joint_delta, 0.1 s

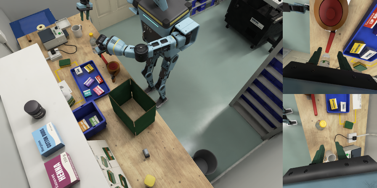R joints 125 76 -94 107 97 -89 -59, 435 -416 311, 34 9 -94, 94 0 34, 36. L joints 98 -8 -92 60 98 -74 153, 467 -158 140, -4 -28 -96, 100 -8 -1, 52. Torso joints 513. Base. Camera 881 889 1398, -29 -39 -87, -78 63 -2

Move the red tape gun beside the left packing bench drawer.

R500501500500500500500500 L456498474489474539488500 B500500500
